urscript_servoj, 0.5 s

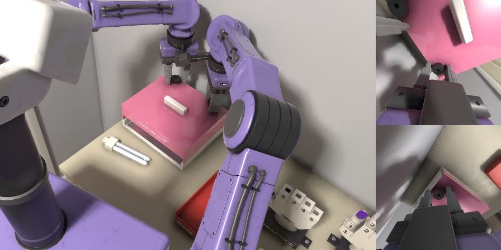R joints 137 -3 29 68 7 -87 110, 575 -62 106, 0 0 -100, -82 -57 0, 37. L joints 124 4 47 57 -9 -98 -76, 604 64 106, 0 -1 -100, -63 78 0, 37. Torso joints 579. Base. Camera -64 -229 749, 62 22 -75, 45 -89 11
servoj([2.3869, -0.0517, 0.5148, 1.1850, 0.1148, -1.5142, 1.9256]) # right
rq_move(154) # right
servoj([2.1713, 0.0674, 0.8154, 1.0009, -0.1646, -1.7018, -1.3218]) # left
rq_move(155) # left
set_torso([0.579])
set_base([0.000, 0.000, 0.0000])

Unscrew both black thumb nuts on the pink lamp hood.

servoj([2.3625, -0.0071, 0.5813, 1.1885, 0.0357, -1.5311, 1.6675]) # right
rq_move(208) # right
servoj([2.1949, 0.0427, 0.7576, 1.0002, -0.1134, -1.6779, -1.0518]) # left
rq_move(210) # left
set_base([0.000, 0.000, 0.0002])
